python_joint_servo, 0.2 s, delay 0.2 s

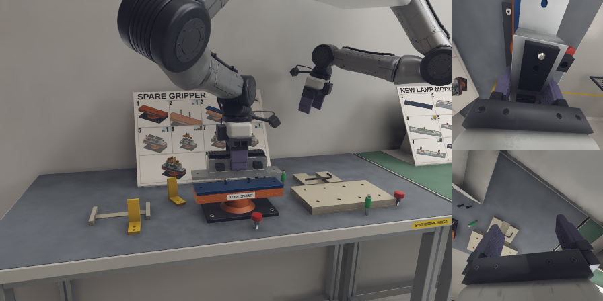R joints -40 0 0 140 -1 -87 0, 188 -234 209, 23 0 -97, 0 -100 0, 94. L joints 18 53 -84 124 24 -74 123, 193 219 131, 0 0 -100, -70 71 0, 50. Torso joints 652. Base. Camera -242 880 392, 55 -78 -28, -82 -58 0
right.servo_j([-0.697, -0.008, -0.003, 2.440, -0.010, -1.516, -0.003])
right.gripper.move(0.094)
left.servo_j([0.318, 0.926, -1.461, 2.159, 0.422, -1.290, 2.150])
left.gripper.move(0.050)
torso.move(0.652)
base.move(0.000, 0.000, 0.000)

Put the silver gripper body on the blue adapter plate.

right.servo_j([-0.697, -0.008, -0.003, 2.439, -0.010, -1.514, -0.003])
left.servo_j([0.296, 0.904, -1.449, 2.140, 0.408, -1.292, 2.199])
left.gripper.move(0.040)
